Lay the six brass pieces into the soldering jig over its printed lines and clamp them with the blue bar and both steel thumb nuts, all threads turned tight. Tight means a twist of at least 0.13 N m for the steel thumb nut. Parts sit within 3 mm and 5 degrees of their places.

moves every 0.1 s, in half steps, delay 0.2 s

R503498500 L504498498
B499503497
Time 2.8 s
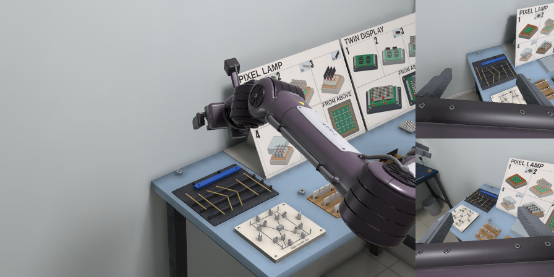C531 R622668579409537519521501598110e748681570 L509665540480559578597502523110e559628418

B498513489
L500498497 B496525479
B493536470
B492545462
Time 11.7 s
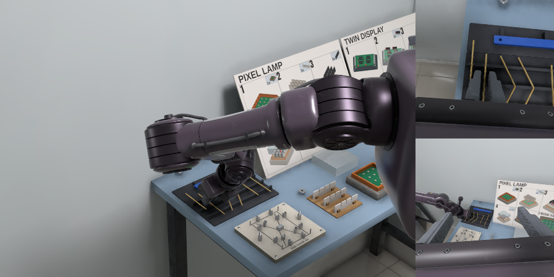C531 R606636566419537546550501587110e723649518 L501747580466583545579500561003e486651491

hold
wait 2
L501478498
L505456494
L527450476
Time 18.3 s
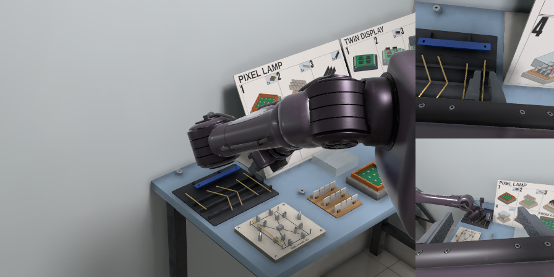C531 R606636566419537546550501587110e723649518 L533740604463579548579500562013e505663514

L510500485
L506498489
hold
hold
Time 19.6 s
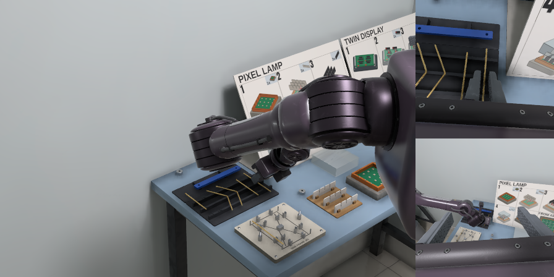C531 R606636566419537546550502587110e723649518 L534746602463579548579500562013e506665514

hold
L498498499500502500487
hold
hold
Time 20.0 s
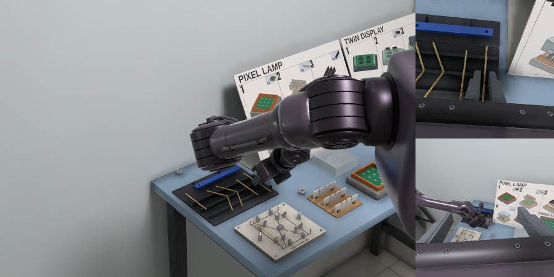C531 R606636566419537546550501587110e723649518 L534747601463580548579500561013e505664514

hold
hold
hold
hold
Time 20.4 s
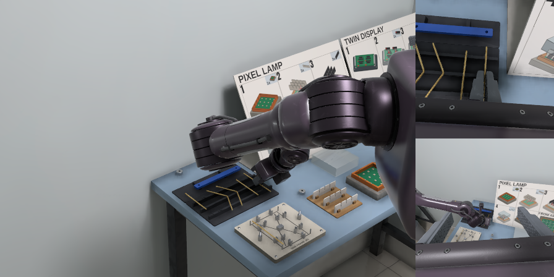C531 R606636566419537546550501587110e723649518 L534747601463580548579500561002e505664514

hold
L501478498
L503458493
L515452466
L526458436500498500500
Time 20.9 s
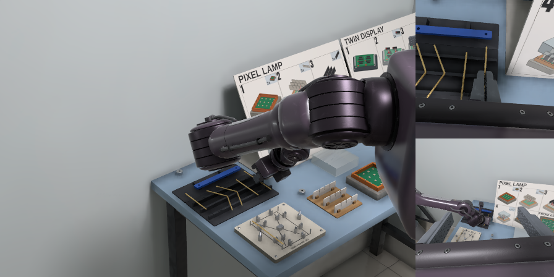C531 R606636566419537546550502587110e723649518 L535742601463580548579500561002e504664513

L535472418
L540490409
L542498406e508534468
L542498406e518546458
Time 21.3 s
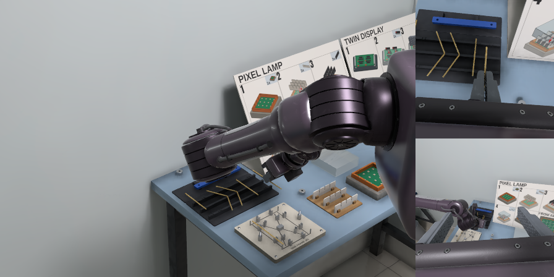C531 R606636565419537546550501587110e724649518 L543736582463580548579500561002e502668506

L543498409e526560439
L538502415e524554432
L529512436e507522462
L519522461
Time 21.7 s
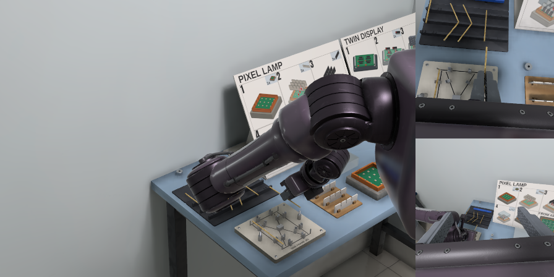C531 R606636566419537546550502587110e724649518 L551736565463580548579500561002e506679493

L508528481
R500500500 L502532491
L500520497
hold
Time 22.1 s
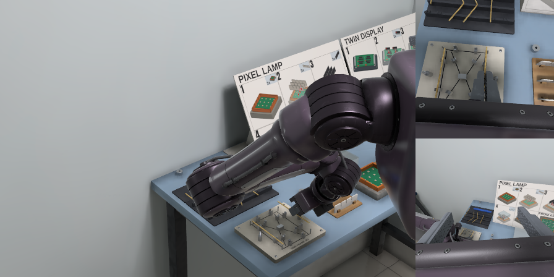C531 R606636566419537546550502587110e723649518 L553743560462579548579500561002e504675497

hold
hold
L500504497
L500510497
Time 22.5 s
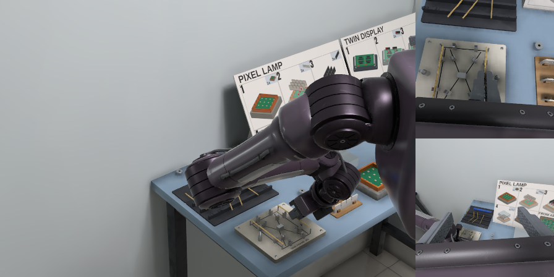C531 R606636565419537546550501587110e724649518 L554743559463580548579500561002e504674497

L498510499
L498508499
L500504497
hold
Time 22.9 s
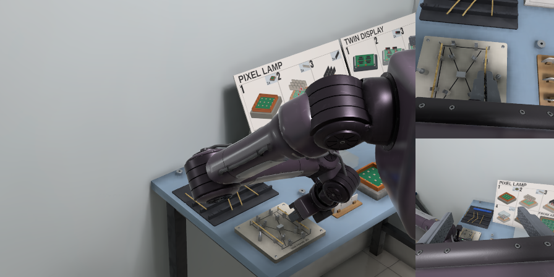C531 R606636566419537546550502587110e724649518 L553745559463580548579500561002e503672500

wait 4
L500500500
hold
hold
L498500499500500500511
hold
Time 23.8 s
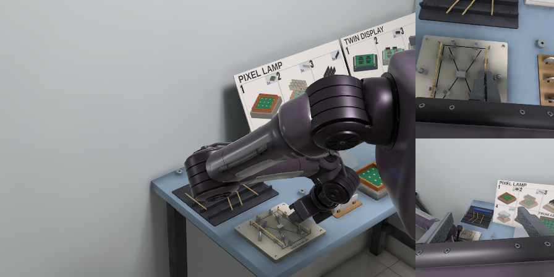C531 R606636566419537546550501587110e724649518 L553745559463580548579500561002e503672500

hold
hold
hold
hold
L501474498
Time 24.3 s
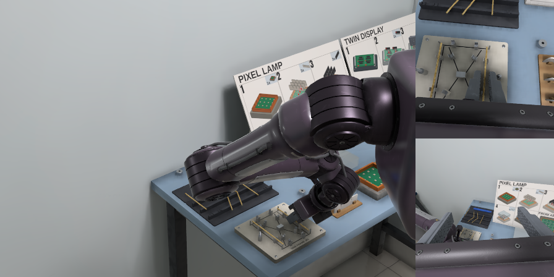C531 R606636566419537546550502587110e724649518 L553746559463580548579500561013e503672501

L496452502500502500500
L465456518498512499500
L434466537498524499500
L418480547497528500500
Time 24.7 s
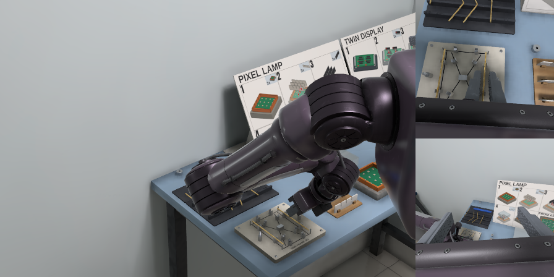C531 R607636565419537546550501587110e724649518 L551738561465580549581500558013e501672496

L413494548496528499500
L413496548497530497500
L411494549500532497500
L414496549500532497500
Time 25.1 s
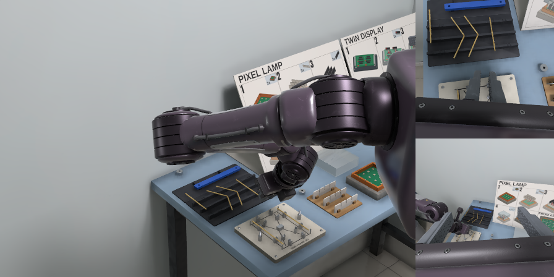C531 R606636566419537546550502587110e724649518 L532736572477582553592501539013e485646496

L421500544498530499500
L444512532500520500500
L472526516500510500500
L492522504
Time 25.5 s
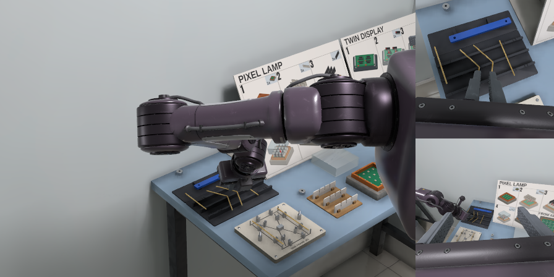C531 R606636566419537546550501587110e724649518 L515737582489582556598500520013e482640490

hold
hold
hold
L501510498
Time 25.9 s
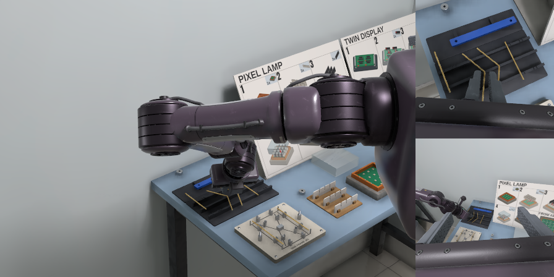C531 R606636565419537546550501587110e724649518 L514740583490582556598500518013e482641490

L501522498501500498500
L501522498
L503518500
L503516497
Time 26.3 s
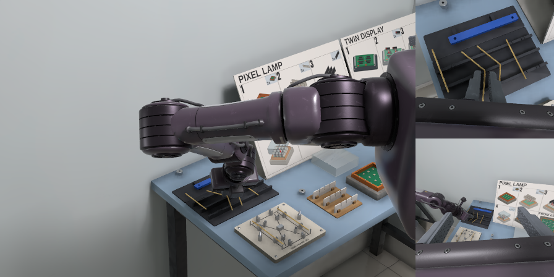C531 R606636566419537546550501587110e724649518 L514744583490582556598499518013e483643491

L501514498
L501508498
hold
hold
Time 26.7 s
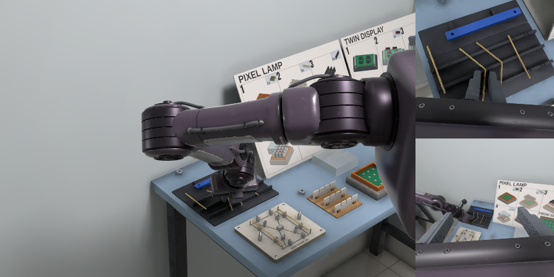C531 R606636566419537546550501587110e724649518 L514747583490582556598499518013e484644492

L501498498502500501487
hold
L501498498500500500500
hold
hold
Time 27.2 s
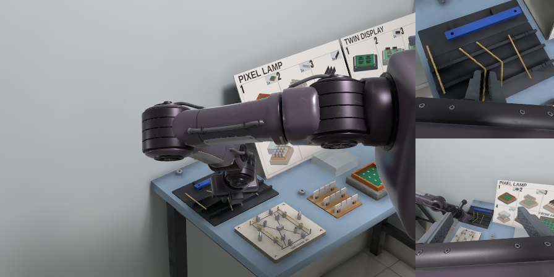C531 R606636566419537546550501587110e724649518 L514747583490582557598500518009e484644492

hold
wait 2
L503476497
L505456494
L524452473
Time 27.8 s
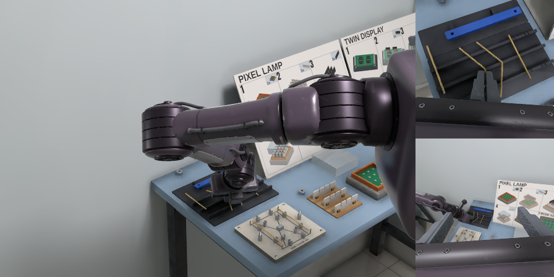C531 R606636566419537546550501587110e724649518 L514747583490582556598500518002e483643492

L546458450
L558474434
L566490427
L570498426
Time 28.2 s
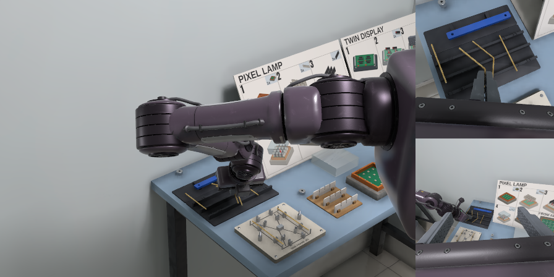C531 R606636566419537546550501587110e724649518 L521737575490582557598500518002e481639487

L567500423
L563498428
L560500432
L546510450
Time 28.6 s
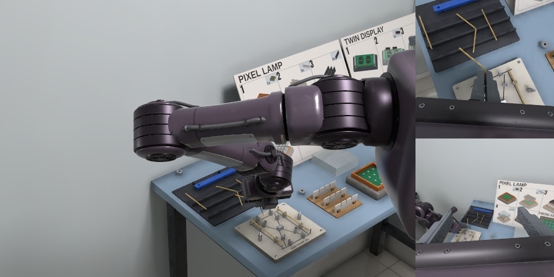C531 R606636566419537546550502587110e724649518 L536736559490582556598500518002e481640484

L528522469500500500500
L514530486
L505530494
L503518497
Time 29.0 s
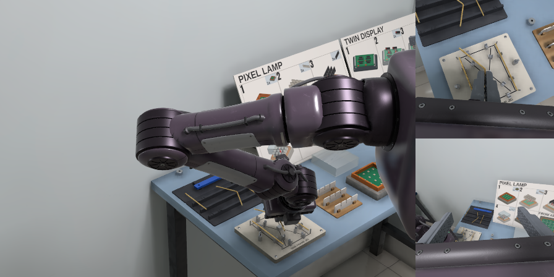C531 R606636565419537546550501587110e724649518 L544740549490582556598500518002e483645486

hold
L501500496
hold
hold
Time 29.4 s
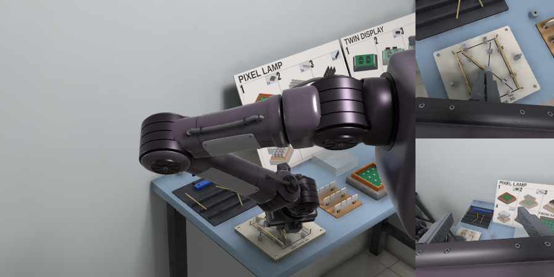C531 R606636566419537546550501587110e724649518 L545743549490582556598500518002e483647487

L500504500
L500508500
L501510498
L500508497
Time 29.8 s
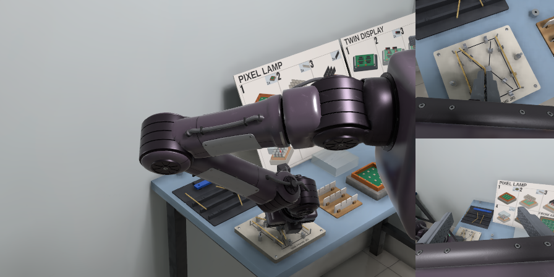C531 R606636566419537546550501587110e724649518 L545744550490582556598500518002e483647487

L500504497
hold
hold
L500500497500502500511
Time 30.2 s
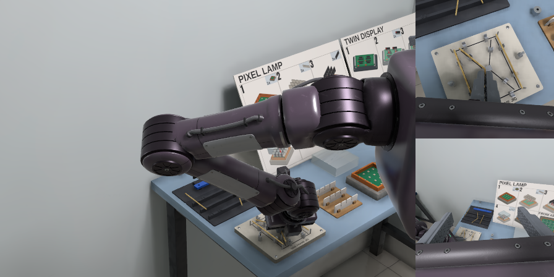C531 R606636566419537546550502587110e724649518 L545746549490582556598500518002e484648487

hold
hold
hold
hold
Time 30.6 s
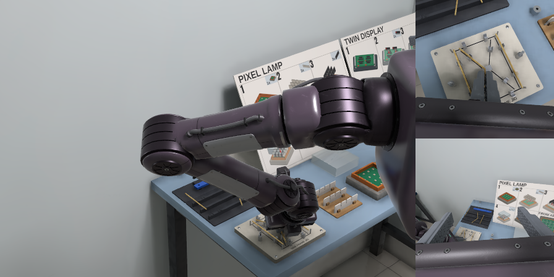C531 R606636566419537546550501587110e724649518 L545746549491582556598499517002e484648487

L501498498
hold
hold
hold
hold
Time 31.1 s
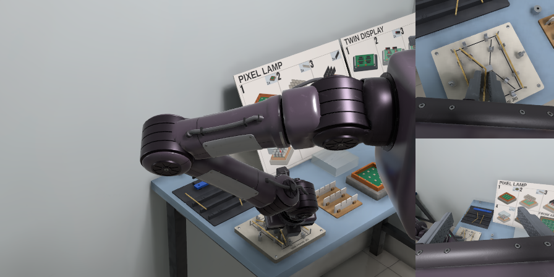C531 R606636566419537546550501587110e724649518 L544746549490582556599500517013e484648487

L501476498
L499454504
L487460520494500501500
L476474537488500498500
L470480547487498497500
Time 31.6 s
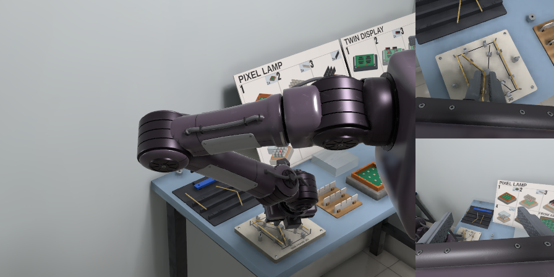C531 R606636565419537546550501587110e724649518 L544739552491583555599500517013e482644486

L458490561484498497500e506494533
L449496577480500497500
L444498586477500497500
L446498583477498497500
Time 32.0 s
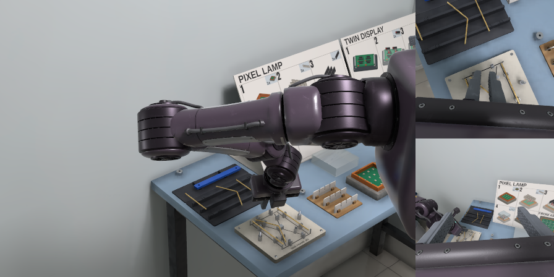C531 R606636566419537546550501587110e724649517 L533736569493590543598499518013e483642491

L450498578478498498500
L454500570481500498500
L470512547488500498500
L485526522494500501500
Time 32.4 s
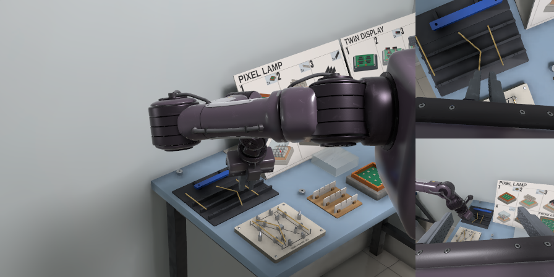C531 R606636566419537546550501587110e724649517 L523737584495595530598500519013e488645504

L493520505
L500506500500500500500
hold
hold
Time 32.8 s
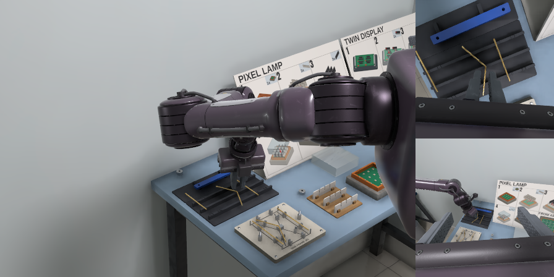C531 R606636565419537546550501587110e724649517 L520741587495596527598500519013e491647507

L503510497
L503520497502502501500
L503522497
L503518500
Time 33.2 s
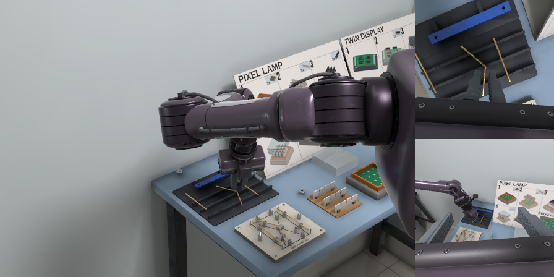C531 R606636566419537546550501587110e724649517 L521743587495596527598500518013e491648507

L501516498
L501514498
L500508497
hold
